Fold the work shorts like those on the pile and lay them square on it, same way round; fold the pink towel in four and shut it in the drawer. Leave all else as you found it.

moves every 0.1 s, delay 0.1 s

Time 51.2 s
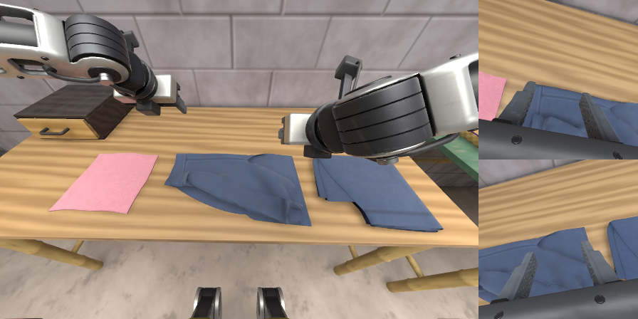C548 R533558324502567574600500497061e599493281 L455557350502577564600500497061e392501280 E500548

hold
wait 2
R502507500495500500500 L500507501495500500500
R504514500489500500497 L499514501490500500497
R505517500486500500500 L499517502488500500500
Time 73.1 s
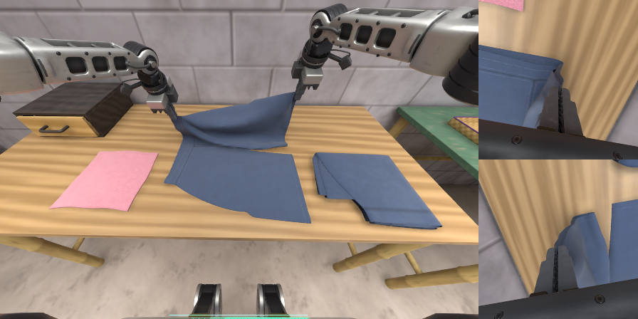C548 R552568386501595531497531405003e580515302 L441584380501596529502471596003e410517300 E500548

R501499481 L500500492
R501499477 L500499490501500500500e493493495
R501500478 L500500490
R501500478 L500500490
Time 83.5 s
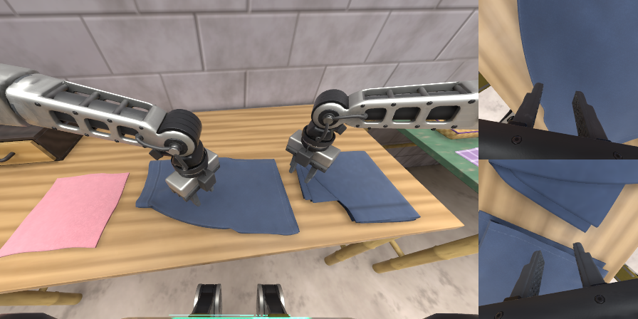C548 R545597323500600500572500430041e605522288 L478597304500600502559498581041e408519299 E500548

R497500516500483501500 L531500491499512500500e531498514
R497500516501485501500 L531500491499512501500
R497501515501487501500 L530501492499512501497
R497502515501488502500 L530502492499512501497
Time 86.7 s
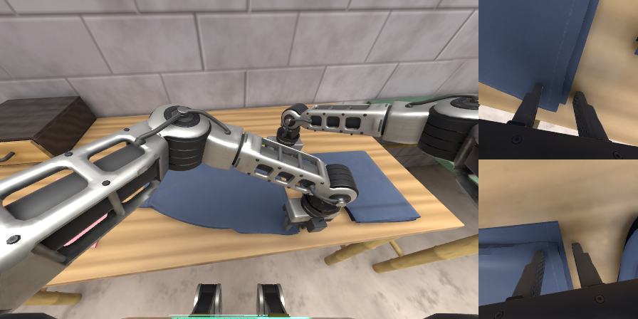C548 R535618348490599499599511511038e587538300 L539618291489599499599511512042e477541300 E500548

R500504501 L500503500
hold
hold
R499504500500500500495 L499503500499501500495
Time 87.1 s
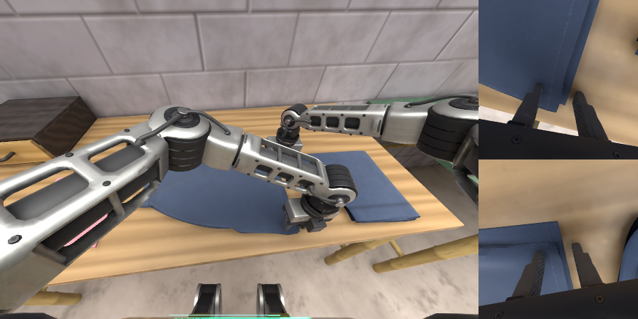C548 R535618348490599499599510511038e587538300 L540618292490599499599510512042e477542300 E500548

R497504500500500501490e498498501 L497503500499501500490
R496503500 L496503500500500501500
R497503500500500501495 L496502500500500501494
R497503499 L495502500500500502500
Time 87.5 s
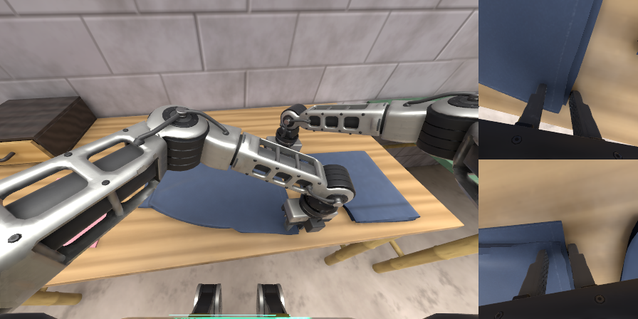C548 R534618348489599499599511511023e586537301 L539619292490599499599510511027e476542301 E500548

R497503499500500501495 L496502499500500501494
R497503499 L496502499500500501500
R497503499499500501494 L496502499499500501494
R497503499 L496502499499500502500
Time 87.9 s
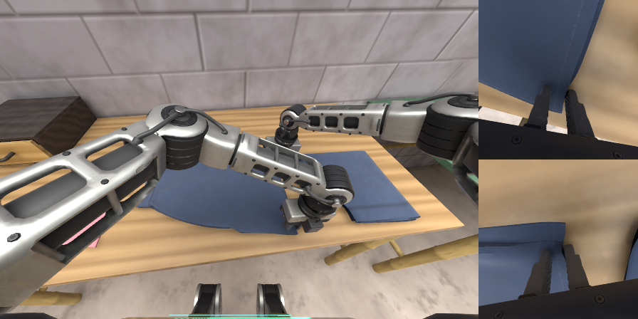C548 R533618348488599499599512511015e586537301 L537619291488599499599512511016e476541301 E500548

R497504499500500502495 L496502499499500502495
R496503499500500502500 L496502499499500502500
R496504499499500502496 L496502499499500502496
R496504499499499502500 L496502499500500503500
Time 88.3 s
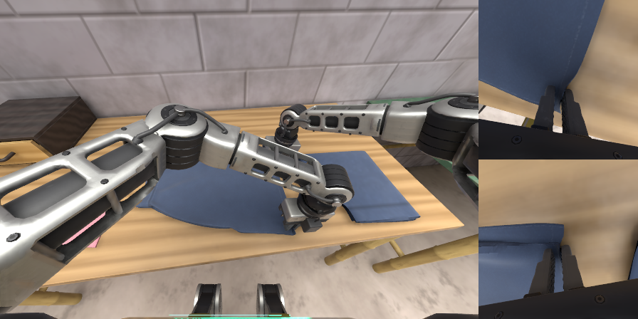C548 R531618348485599499598515511008e586538301 L536618291486599498598514511007e476541301 E500548

R497505499500500502500 L496503499500500503500
R498505499500500503500 L497503499499500503500
R498505499499500503500 L498503499499500503500
hold
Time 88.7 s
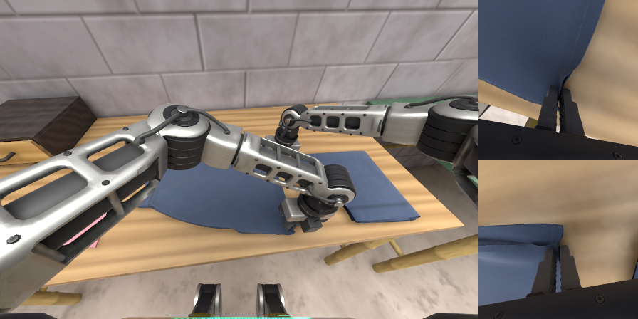C548 R531618348482598498598518511008e587538300 L535618291482598499598518511006e477541301 E500548

hold
hold
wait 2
R498499499 L497497499
R496494499 L496492499
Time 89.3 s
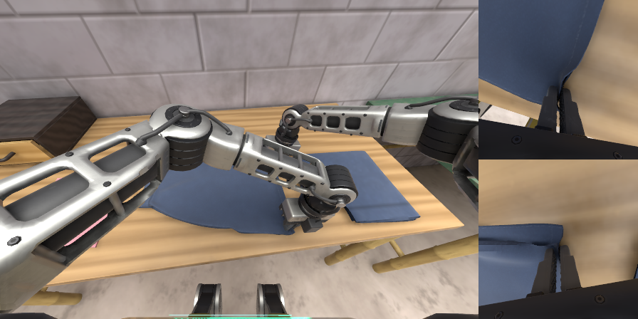C548 R530618348481598498598519511007e587539300 L535618291481598499598519511006e477541300 E500548

R493489499 L494488499
R491486500 L493485499499500500495
R489483500501500499495 L490484498500500499500
R487483499501500497500 L487484498500500497500
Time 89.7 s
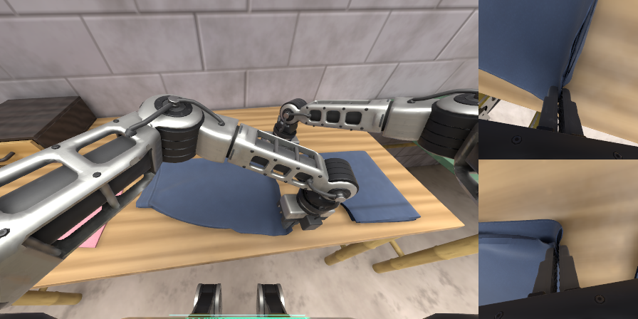C548 R527613348481598498598519511005e587537300 L532613291481598498598519511004e475538302 E500548

R483482499500500496500 L484483498500500496500
R481484498500500497500 L482483497500500497500
R487489499 L487489498
hold
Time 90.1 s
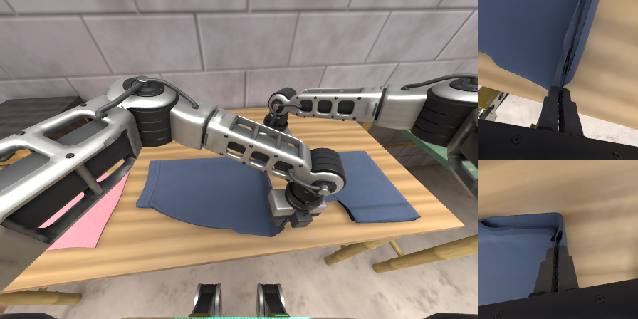C548 R521606347486599498598514511004e582532303 L525606290486599499598514511004e466533305 E500548

R500500501500500500500
hold
hold
hold
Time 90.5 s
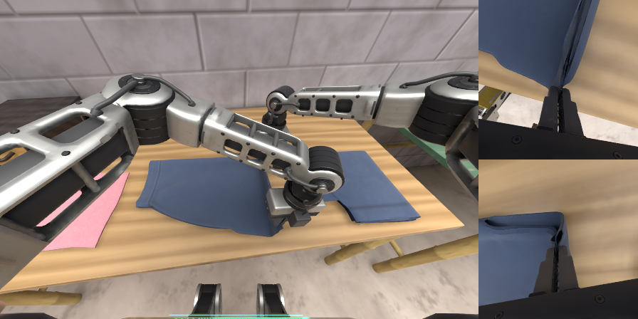C548 R520605347486599498598514511004e581532303 L525605290486599498598514511004e465532306 E500548

hold
R490489499500500499500 L490489498500500498500
R480479498501500498500 L480479497500500497500
R474474497501500497500 L475475497500500497500
R475476497500500496500 L476476496500500497500
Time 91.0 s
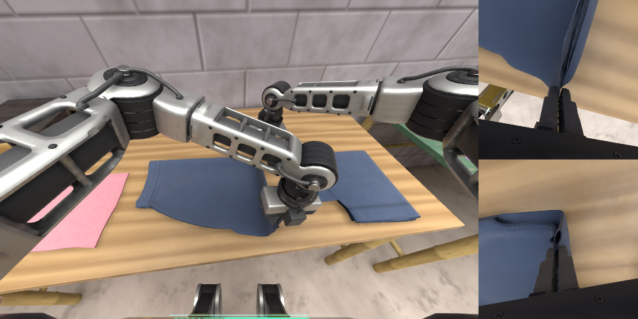C548 R516601347488599499599512511004e578529304 L521601289488599499599512511004e459530307 E500548

R477477498500500497500 L477477497500500497500
R477479497501500497500 L478479496500500498500
R477481497501500497500 L479481496500500498500
R477482497 L479482497500500498500
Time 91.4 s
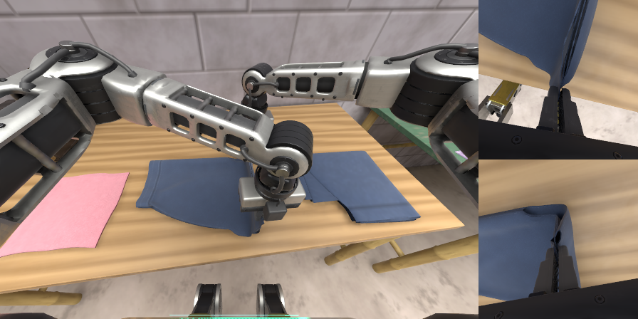C548 R506591345493600499599507511004e569524306 L511591288493600499599507511004e447524309 E500548

R478483498500500498500 L479483497500500498500
R479483498500500497500 L480484497500500498500
R479484498 L481484497500500498500
R479486498501500498500 L481485497500500498500
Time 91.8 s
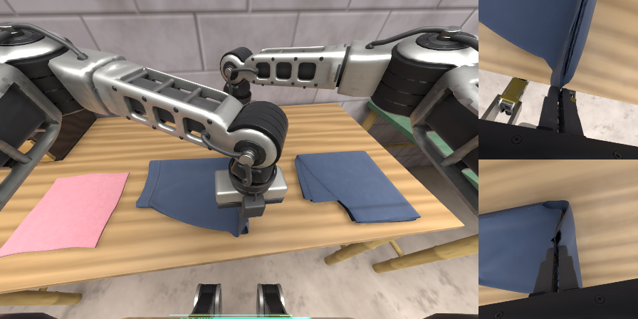C548 R496584344496600499599504511004e559520307 L502584287496600500599504511004e436520308 E500548

R480487498501500498500 L482487498500500498500
R482488498501500498500 L483489498500500498500
R489493499 L489493498
R496498500500500499500
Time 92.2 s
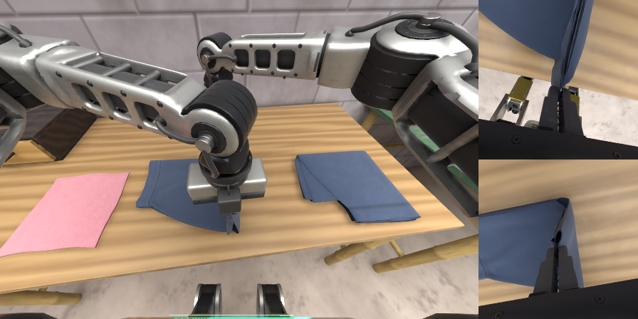C548 R488578343499600500599501511004e551518307 L494578286500600500599500511004e425517305 E500548

hold
hold
R500500500
hold
hold
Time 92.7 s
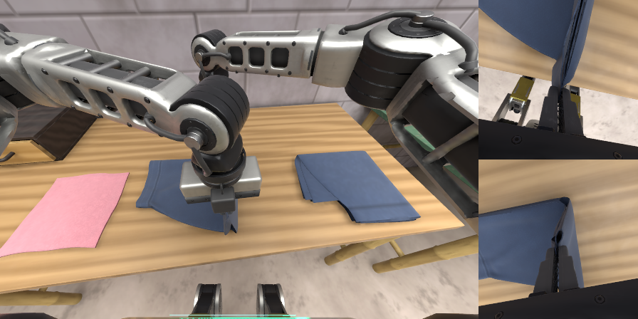C548 R487577343500600500599500511004e549518307 L493577286499600500599500511004e424517305 E500548

hold
L501500500
R501500501 B500500502
R502500501 B500500504
R502500500500501500500 L501500500 B500500506
R503500500 L502500500500501499500 B500500508
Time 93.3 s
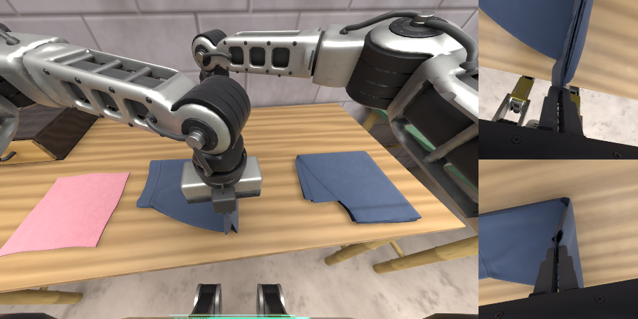C548 R487577343500600500599500511004e549518307 L494577286499600500599501511004e424517305 E500548

R505500501500501500500 L503500500 B500500509
R506500501500501500500 L503500500500502500500 B500500511
R508500501500502500500 L504500500 B500500513
R509500501500502500500 L504500499499502500500 B500500515
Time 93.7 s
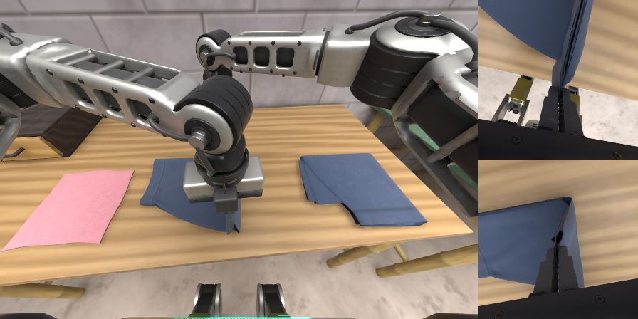C548 R489577343500600500600500510004e551517307 L495578286500600500600500509004e425517305 E500548

R510500501500503500500e510495499 L505499500499502500500 B500500516
R512500501500503500500 L507499500500503500500 B500500517
R514499501500503499500 L508500500500503500500 B500500519
R515500501500503500500 L508500500500503500500 B500500520
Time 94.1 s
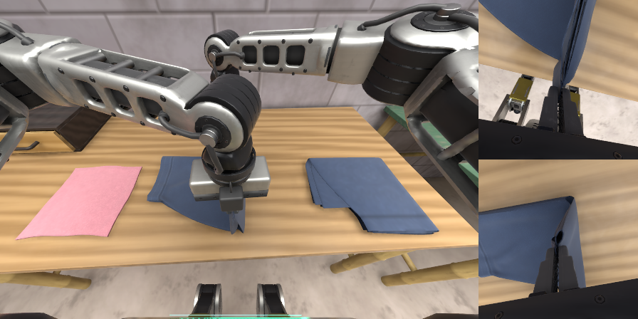C548 R494578344500600500600500506004e555516307 L497577286500600500600500506004e428517306 E500548

R515500501500503500500 L508500500500504500500 B500500521
R516500500500504500500 L508500500500504499500 B500500522
R517500500500504500500 L509500499500504499500 B500500523
R518500500500504500500 L510500499500504500500 B500500523
